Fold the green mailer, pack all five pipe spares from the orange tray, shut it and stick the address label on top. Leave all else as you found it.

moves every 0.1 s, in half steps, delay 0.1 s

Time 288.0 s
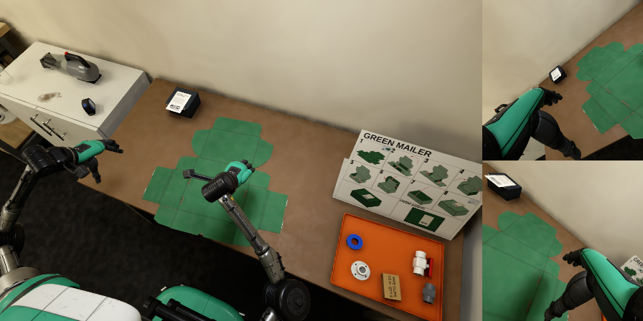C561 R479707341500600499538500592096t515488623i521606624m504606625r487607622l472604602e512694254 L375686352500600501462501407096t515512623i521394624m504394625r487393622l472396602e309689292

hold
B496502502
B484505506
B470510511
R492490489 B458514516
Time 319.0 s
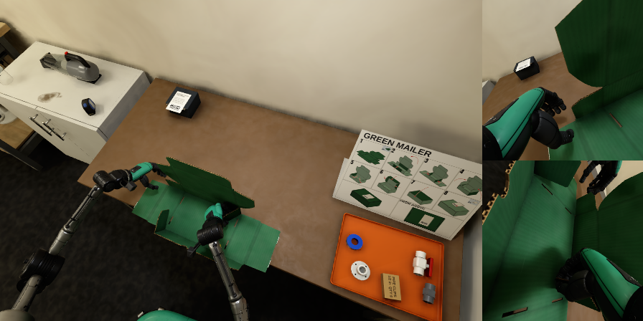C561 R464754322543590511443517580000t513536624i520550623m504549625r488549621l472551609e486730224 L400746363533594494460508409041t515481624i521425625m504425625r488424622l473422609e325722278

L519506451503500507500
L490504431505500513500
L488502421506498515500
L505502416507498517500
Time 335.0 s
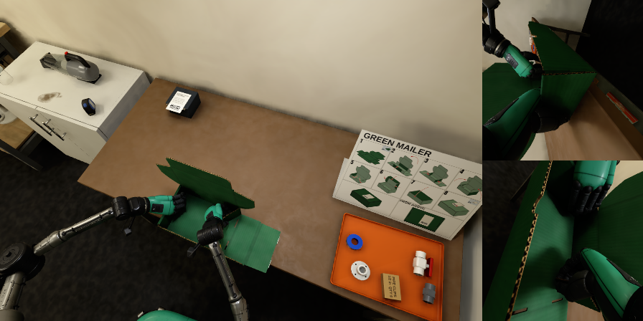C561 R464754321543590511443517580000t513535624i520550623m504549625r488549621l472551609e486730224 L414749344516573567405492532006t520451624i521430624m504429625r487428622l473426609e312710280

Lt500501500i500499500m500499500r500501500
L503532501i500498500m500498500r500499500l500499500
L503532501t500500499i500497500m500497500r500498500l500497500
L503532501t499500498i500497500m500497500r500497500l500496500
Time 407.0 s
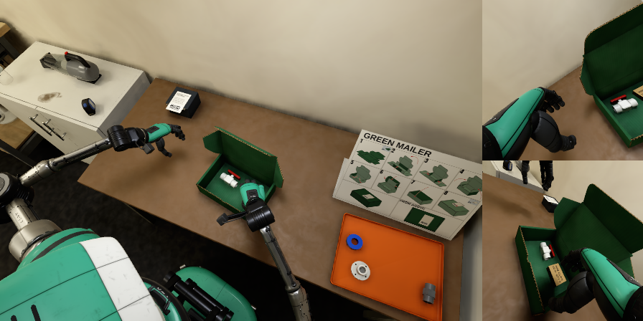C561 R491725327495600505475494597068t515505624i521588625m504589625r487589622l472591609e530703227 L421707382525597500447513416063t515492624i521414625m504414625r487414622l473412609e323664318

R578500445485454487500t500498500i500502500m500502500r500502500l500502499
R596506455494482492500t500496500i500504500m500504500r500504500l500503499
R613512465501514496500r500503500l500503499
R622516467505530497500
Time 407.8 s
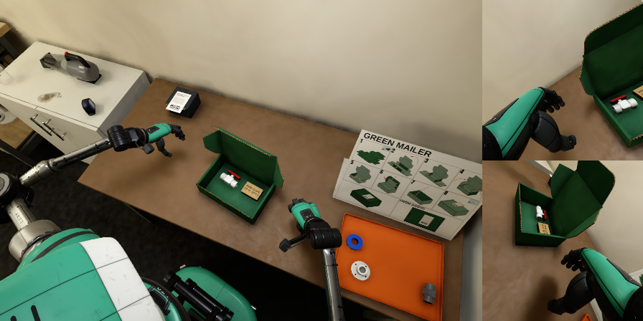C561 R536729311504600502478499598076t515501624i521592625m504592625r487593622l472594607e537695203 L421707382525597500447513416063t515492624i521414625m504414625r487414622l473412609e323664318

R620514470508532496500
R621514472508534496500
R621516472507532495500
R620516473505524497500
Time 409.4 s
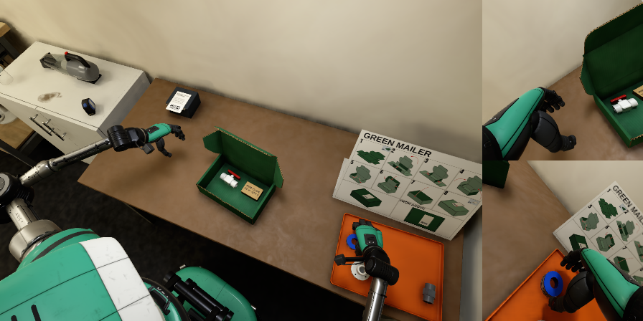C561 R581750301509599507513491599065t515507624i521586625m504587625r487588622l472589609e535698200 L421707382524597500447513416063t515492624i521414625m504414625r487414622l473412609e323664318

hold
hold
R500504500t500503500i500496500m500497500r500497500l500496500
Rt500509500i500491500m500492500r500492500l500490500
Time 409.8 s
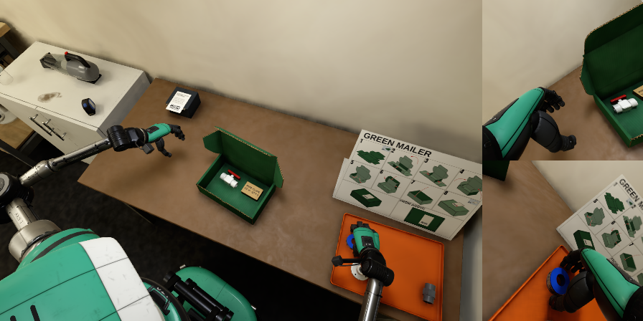C561 R581753300510599507513491599062t515508624i521585625m504586625r487586622l472588609e535698201 L421707382525597500447513416063t515492624i521414625m504414625r487414622l473412609e323664318

Rt500513500i500487500m500488500r500488500l500487500
Ri500488500m500488500r500488500l500488500
Rt500499500i500499500m500488500r500488500l500494500
Rt501514498i499494499m500499499r500498500l500499500
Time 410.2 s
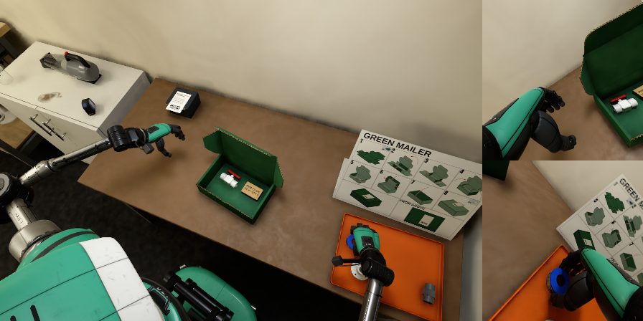C561 R581753300510599507513491599048t515512624i522576626m504575626r487572622l472573609e535698201 L421707381525597500447513416063t515492624i521414625m504414625r487414622l473412609e323664318

Rt503531493i499486497m500497497l500502500
Rt504544487i499480495m501494497
Rt504540488i499479495m501491497
Rt504540488i499474494m501486497r500497500l500497500
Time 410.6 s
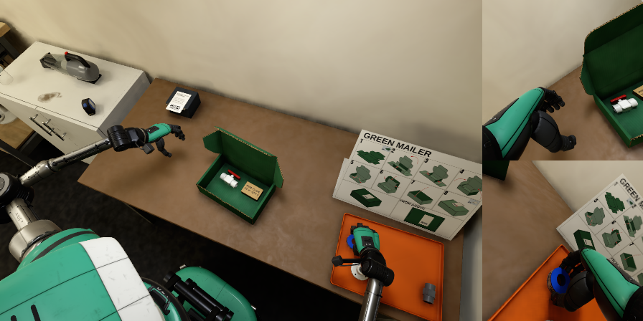C561 R581753300510599507513492599046t515517624i521578625m504578625r487573622l472575609e535698201 L421707381524597500447513416063t515492624i521414625m504414625r487414622l473412609e323664318

hold
R499504502t504539487
hold
hold
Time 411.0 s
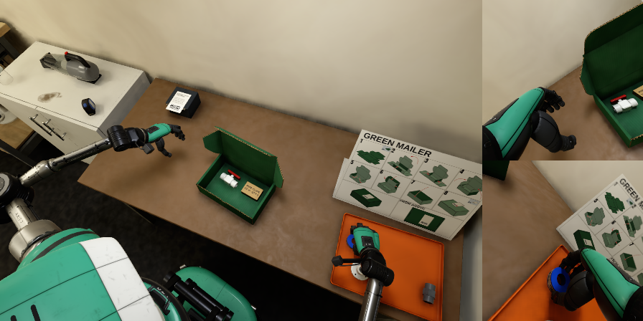C561 R581753300510599507513491599045t514517624i522577625m504578626r487570622l472572609e535698201 L421707381525597500447513416063t515492624i521414625m504414625r487414622l473412609e323664318

R497460500
R493422502500498500500
R482416506501496498500
R461438509499492502500
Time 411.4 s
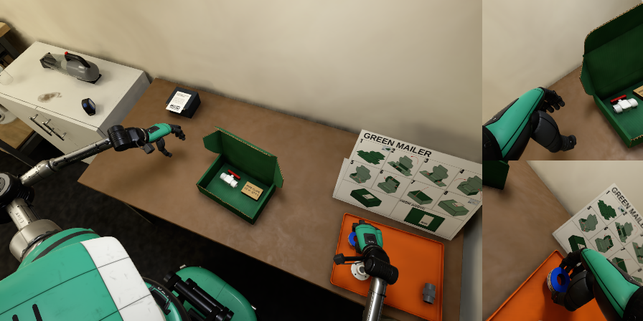C561 R579741301510599508511491599045t514517624i522578626m504578626r487570622l472572609e536695199 L421707382524597500447513416063t515492624i521414625m504414625r487414622l473412609e323664318

R434458513496484502500
R409470520493478502500
R393480525493474502500
R387480528495472503500e501500514
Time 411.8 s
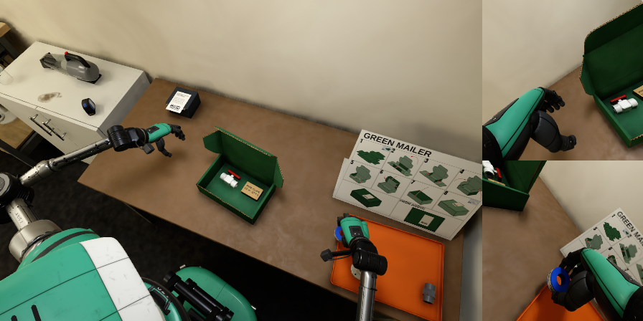C561 R561734305508600505497495600045t514517624i522578626m504578626r487570622l472572609e537694199 L421707382524597500447513416063t515492624i521414625m504414625r487414622l473412609e323664318

R384482525493470505500
R384480525492470504500
R384482525493472502500
R385480528495472503500
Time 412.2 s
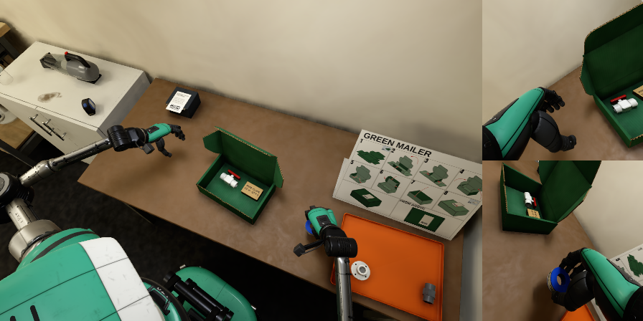C561 R536730310506600501476500597045t514517624i522578626m504578626r487570622l472572609e537695205 L421707382524597500447513416063t515492624i521414625m504414625r487414622l473412609e323664318

R385480528493470505500
R384482525492470504500
R384480525493472502500
R389482529495472503500t505536489i498476494
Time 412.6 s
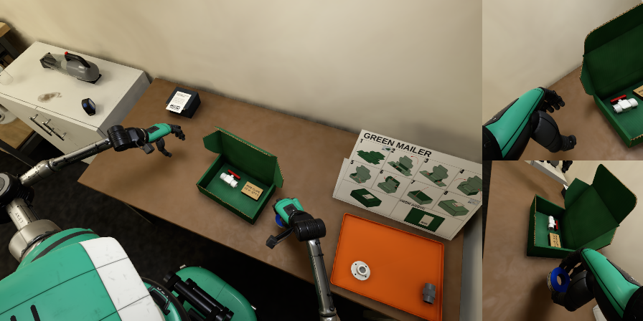C561 R511726316504600497455504589045t514517624i522578626m504578626r487570622l472572609e535699217 L421707382524597500447513416063t515492624i521414625m504414625r487414622l473412609e323664318

R407488542503466503500t504528493i498480496m501489497
R426496553512460505500
R437502556516458506500t503530492i499479495
R438508558517458504500t503534490i499477495m500488497
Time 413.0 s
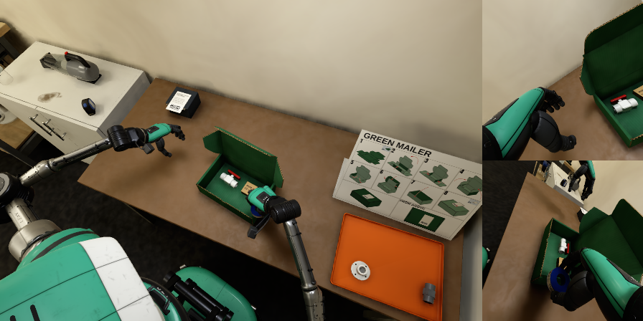C561 R494725327501600503432498573046t516517624i521578625m504577625r487570622l472572609e529702232 L421707382524597500447513416063t515492624i521414625m504414625r487414622l473412609e323664318

R435516555516462503500t503538488i499475494m500487497
R435518549513468503500t503540487i499474494m501486497
R459514530507482501500
R487504510m501486496
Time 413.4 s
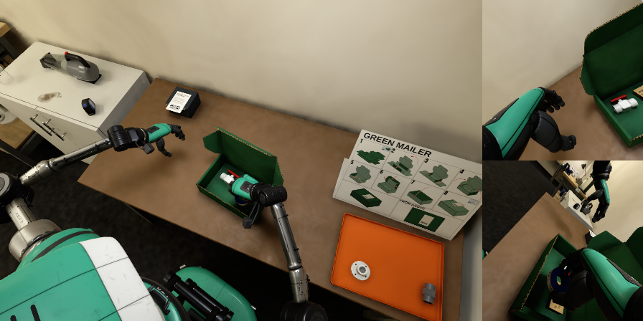C561 R481729337498599511417492555045t516517624i522578626m504577626r487570622l472572609e523704242 L421707382524597500447513416063t515492624i521414625m504414625r487414622l473412609e323664318

hold
R501500498502500501500t501532491i499478495m500488497
Rt501528493i499480496m501490497
R500500500
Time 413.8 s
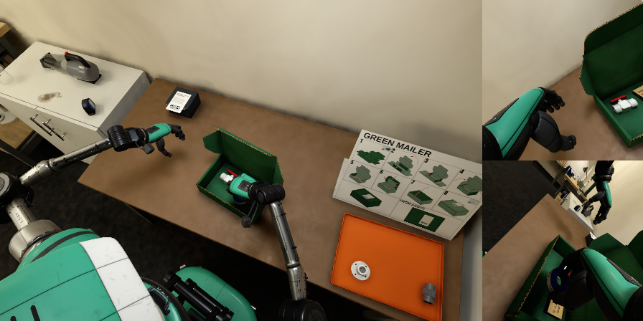C561 R481729337497599512417491555046t515517624i522577626m504577626r487570622l472572609e522704242 L421707381524597500447513416063t515492624i521414625m504414625r487414622l473412609e323664318

R500506500
R500542500t502532491i499478495m501489497
R500580500t502537489i499476494m500488497
R500592500t503540487i498474494m500486497
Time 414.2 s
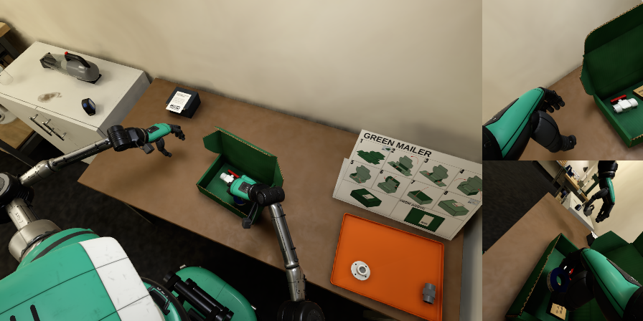C561 R481738337497599512417491555046t515517624i522577626m504577625r487570622l472572609e521707241 L421707382524597500447513416063t515492624i521414625m504414625r487414622l473412609e323664318

R499582502
R499564502i498474493m501486496
R500546500e497508495
R501526498t503533491i499478495m501488497
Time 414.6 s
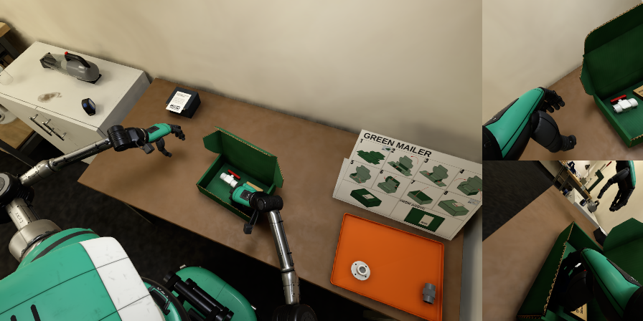C561 R481752337497599512417491555045t514517624i521577626m503577626r487570622l472572609e518711239 L421707382524597500447513416063t515492624i521414625m504414625r487414622l473412609e323664318

Rt502522495i499485497m501492498
Rt501508499i500495499m500497499
R500500500t500499500i500501500m500501500r500501500l500501500
Ri500501500m500501500r500502500l500502500
Rt500499500i500502500m500502500r500503500l500503500
Rt500498500i500502500m500502500r500503500l500503500
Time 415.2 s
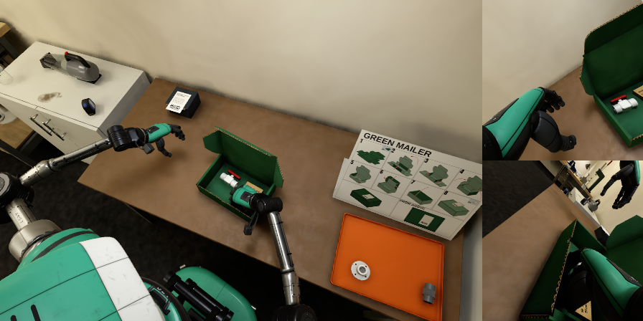C561 R481753337497599512417491555050t514514624i521579626m503579626r487571622l472573609e519711239 L421707382524597500447513416063t515492624i521414625m504414625r487414622l473412609e323664318

Rt500494500i500505500m500505500r500507500l500507500
Rt501489500i500509500m500509500r500513500l500513500
Rt501489500i500507500m501506500r500512500
Rt501491500i500502500m501502500l501505500
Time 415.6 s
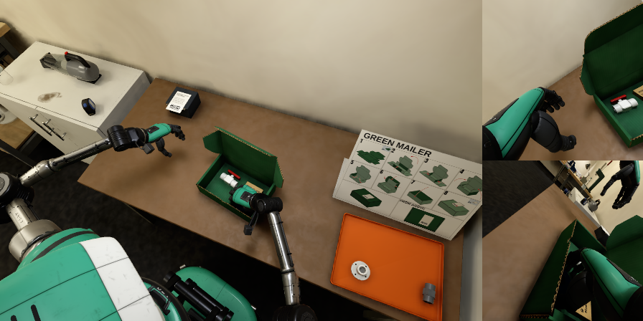C561 R481753337497599512417491555063t515509624i521587626m503586626r487582622l472584609e519711239 L421707382524597500447513416063t515492624i521414625m504414625r487414622l473412609e323664318

R500492500i500498500l501501500
R500450500l500502500
R500406500t500502500l500502500
R500390497498504499500t500505500
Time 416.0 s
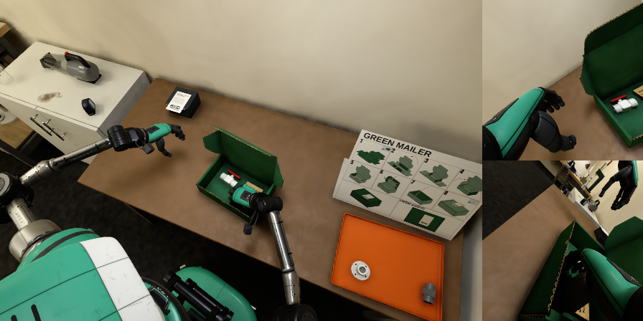C561 R481746337497599512417491555069t515502624i521586626m504587626r487586622l472589609e521708240 L421707382524597500447513416063t515492624i521414625m504414625r487414622l473412609e323664318

R504400495494506498500
R515428489491506498500
R528454479491508498500
R551476459490510497500
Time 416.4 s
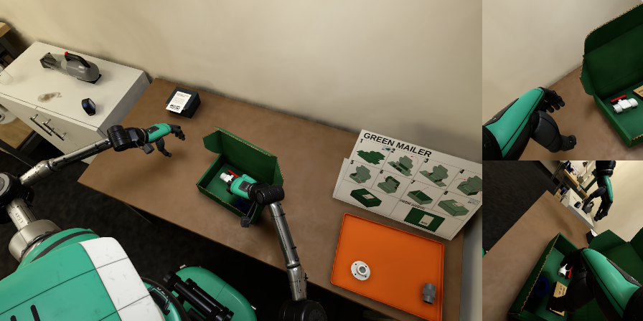C561 R483728335500600508420495559065t515507624i521586626m504587626r487587622l473589609e524702241 L421707382525597500447513416063t515492624i521414625m504414625r487414622l473412609e323664318

R572486440487514497500
R582494428485516496500
R584500422487514497500t500503500i500498500m500497500r500498500l500499500
R592504428t500505500i500496500m500495500r500496500l500497500
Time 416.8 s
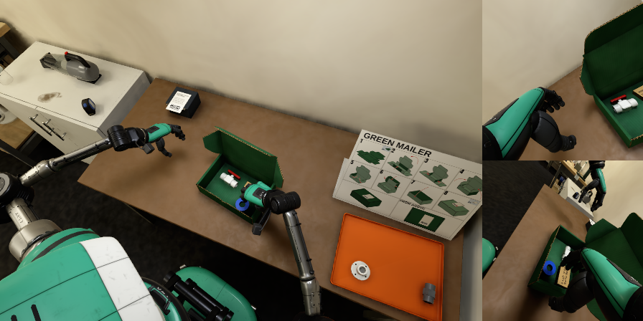C561 R499725322503600500426503567064t515507624i521586626m504586626r487587622l473589609e532700228 L421707382525597500447513416063t515492624i521414625m504414625r487414622l473412609e323664318

R601508439500500500500i500496500r500496500l500497500
R606510443504496501500t500504500i500498500m500499499l500497500e521480426
R606510443506494502500t500512499i500494499m500497499
R606510443506494502500t500502500i500499500m500499500
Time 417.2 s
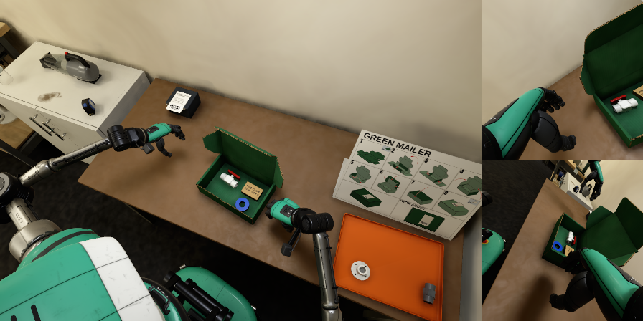C561 R520727309503600501426501567055t516512624i521582626m504582625r487583622l473585610e537696212 L421707382525597500447513416063t515492624i521414625m504414625r487414622l473412609e323664318

R606512443506496502500t500498500
R606510443507496501500
R605508444507494501500
R605508444504494501500
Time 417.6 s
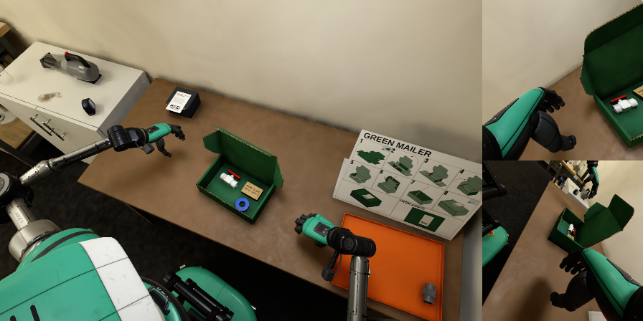C561 R543729297501600506424496565053t515513624i521581626m504581626r487582622l473584610e538693203 L421707382525597500447513416063t515492624i521414625m504414625r487414622l473412609e323664318

R606510443504496501500
R605510444506496502500
R605510444506496502500
R605510444503496500500
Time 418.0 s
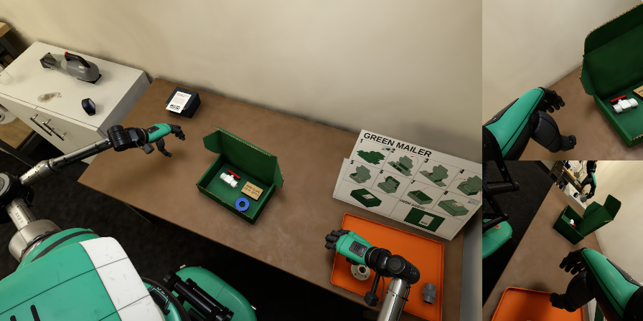C561 R566731285498599511422492562053t515513624i521581626m504581626r487582622l473584610e539691203 L421707382525597500447513416063t515492624i521414625m504414625r487414622l473412609e323664318

R598508449501498498500
R560506469
R519502490
hold
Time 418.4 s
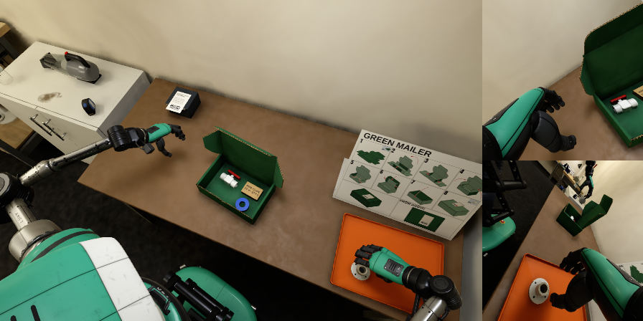C561 R582732276497599513421490560053t515513624i521581626m504581626r487582622l473584610e540688208 L422707382524597500447513416063t515492624i521414625m504414625r487414622l473412609e323664318

R500498500
hold
hold
R497546503t500503500i500497500m500497500r500497500l500499500
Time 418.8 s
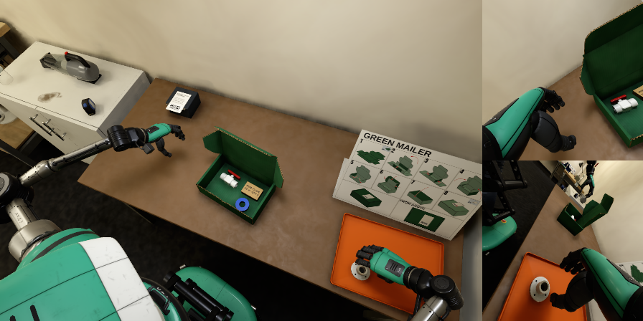C561 R582732276498599512421491560053t515513624i521581626m504581626r487582622l473584610e540688208 L421707382524597500447513416063t515492624i521414625m504414625r487414622l473412609e323664318

R498588506t500505500i500495500m500495500r500495500l500496500e493520515
R499592504500498500500i500495500m500495500r500495500
R502566501t500504500m500499500r500496500l500495500
R500536500t500513498i500493499m500497499
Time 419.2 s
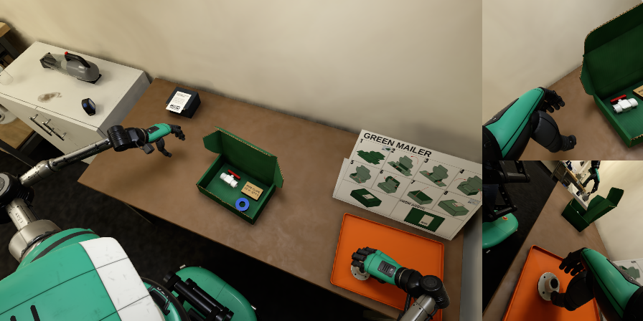C561 R582749277498599512420491560044t515517624i521576626m504576626r487577622l473580610e538692213 L421707382524597500447513416063t515492624i521414625m504414625r487414622l473412609e323664318

Rt500501500i500498500m500499500
R498500499i500501500
Rt500498501i500498500m500498500r500497500l500499500
Rt500503501i500495500m500495500r500494500l500497500
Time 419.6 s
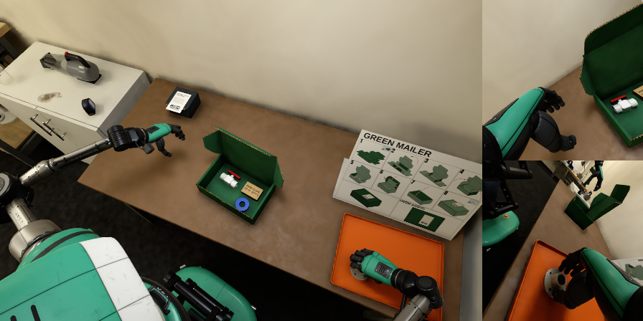C561 R582751276498599512420491560040t515520624i521574625m504575625r487576622l473578610e538693213 L421707382524597500447513416063t515492624i521414625m504414625r487414622l473412609e323664318

Rt500504500m500495500
Rt500505500i500495500m500495500r500494500l500497500
Rt499505500i500495500m500495500r500494500l500496500
Ri500495500m500495500r500494500
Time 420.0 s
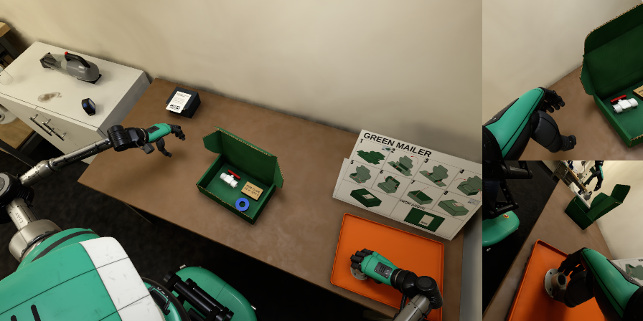C561 R582751276498599512420491560029t516525624i521568625m504569625r487569622l473574610e538693213 L421707382524597500447513416063t515492624i521414625m504414625r487414622l473412609e323664318

Rt500499500i500499500m500495500r500494500l500496500
Rt500499500m500495500r500494500l500495500
Rt502516496i499492498m500497499l500491500
Rt503532489i499484495m500495497
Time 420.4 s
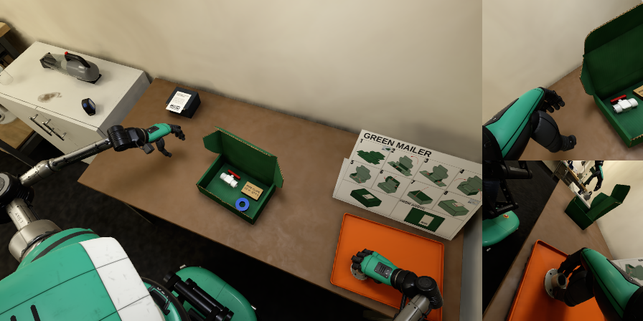C561 R582751276498599512420491560026t515524625i521566626m504564626r487561622l472568610e538693213 L421707382524597500447513416063t515492624i521414625m504414625r487414622l473412609e323664318

Rt503532489m500494497
Rt502528489i499483494m500491496l500498500
hold
R500500500t503528489i499482494
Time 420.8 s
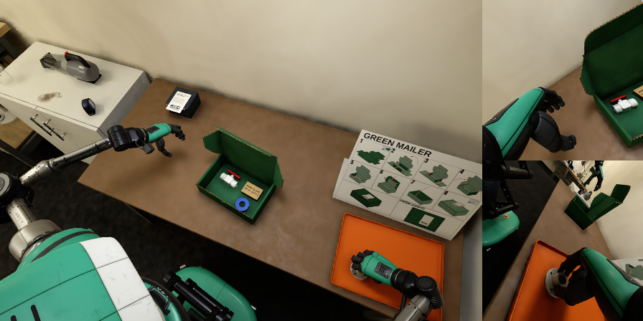C561 R582751276498599512420491560021t515529624i521565625m504566625r487560622l472562610e538693213 L421707382524597500447513416063t515492624i521414625m504414625r487414622l473412609e323664318

Rm501490496
Rt504529488i499481493m501489496
Rt504530488
R500500500t504531488i499480493
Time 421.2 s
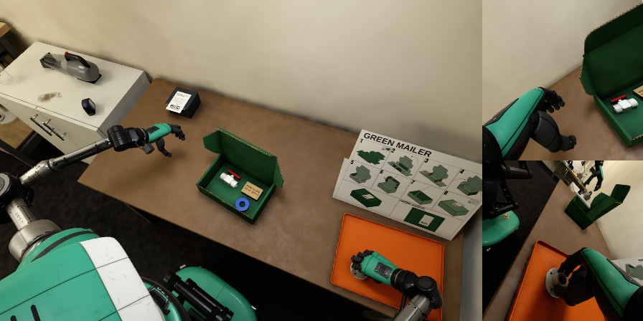C561 R582751276498599512420491560021t515529624i520565625m504566625r487560622l472562610e538693213 L421707382524597500447513416063t515492624i521414625m504414625r487414622l473412609e323664318

Rt504531487
R500492500t504533486
R497454500i500479492m500488495
R492416504t504534485i500478492
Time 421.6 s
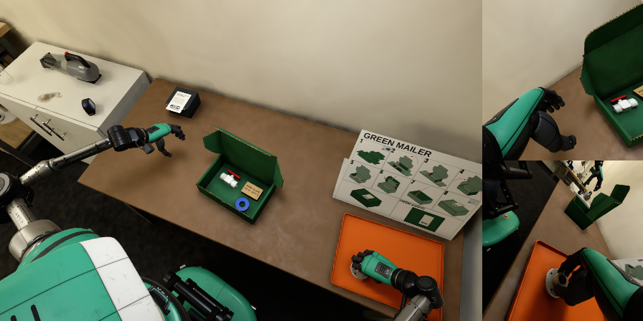C561 R582745277498599512420491560021t515530624i522565625m504566625r487560622l472562610e538692212 L422707382524597500447513416063t515492624i521414625m504414625r487414622l473412609e323664318

R477418509
R456442521497502500500t504535485m501487495
R428466539496504499500t505536483i497477491
R404478552496504499500i497478491e496504471
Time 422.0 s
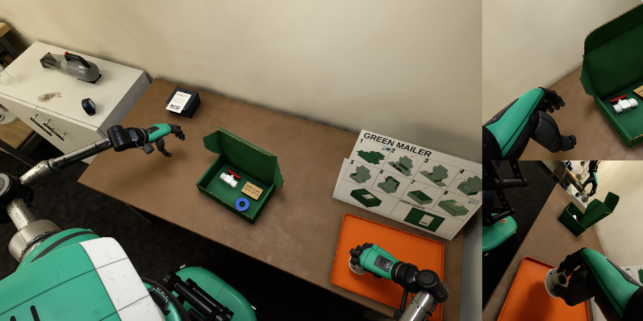C561 R573734281500599510421493561021t514530624i522564625m504566625r487560622l472561610e539691204 L421707381524597500447513416063t515492624i521414625m504414625r487414622l473412609e323664318

R391482557494504500500e497504479
R384484559493504499500
R383486561493506499500
R385484562496506499500
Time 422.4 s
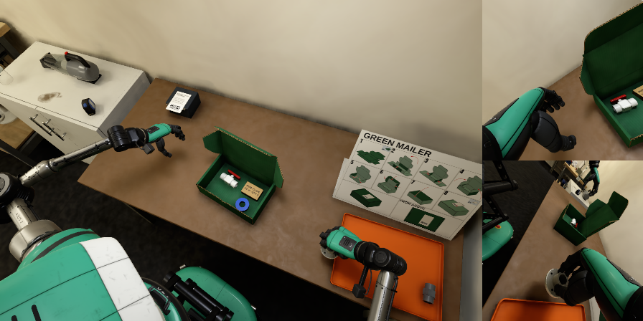C561 R548731294501600505423498564021t514530624i520565625m503566625r487560622l472561610e538692203 L421707382524597500447513416063t515492624i521414625m504414625r487414622l473412609e323664318

R385486562496504499500
R386484561496504499500
R386484561493504499500
R386484561493506499500
